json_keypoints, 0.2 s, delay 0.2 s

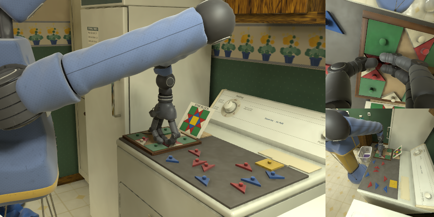R 611 79 29, 0 0 -100, -39 92 0, 4, tips 0 -16 159, 15 9 159, -15 13 161. Base. Camera 153 -1168 523, 33 91 -25, 94 -33 1
{"arm": {"points": [610.1, 79.1, 148.7, 615.3, 68.4, 28.8, 605.9, 90.2, 28.7], "thumb": [0.0, -15.6, 158.7], "index": [15.2, 8.6, 159.2], "middle": [-15.2, 12.7, 160.6]}, "base": [0.0, 0.0, 0.000]}

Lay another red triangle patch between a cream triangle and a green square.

{"arm": {"points": [608.7, 73.8, 146.2, 613.3, 64.9, 26.3, 605.4, 83.2, 26.2], "thumb": [0.0, -13.7, 157.6], "index": [15.2, 9.0, 159.2], "middle": [-15.2, 9.3, 159.4]}}
